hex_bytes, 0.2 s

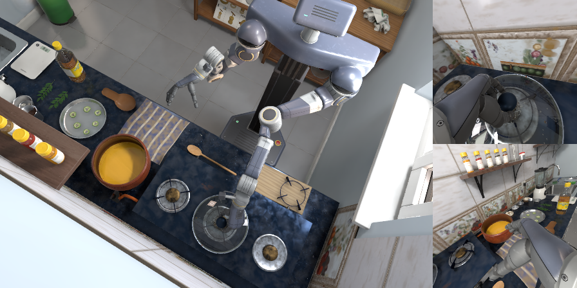R -71 1053 575, -7 64 -76, -100 -6 4, 96, tips 15 -12 123, 21 106 124, 4 106 125, -13 107 122, -28 104 102. L 113 1229 96, -43 90 -8, -17 0 98, 24, tips 14 -19 124, 17 -71 125, 6 -45 63, -10 -42 56, -22 -42 51. Base. Camera 1386, 7 93 35, 100 -7 0

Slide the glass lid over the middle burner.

7FD8017FC800800800000800800800800800800800800800800800800800800800802805802800800800E9580481480C7FB7DF8078008008008017F47F5800800800800800800
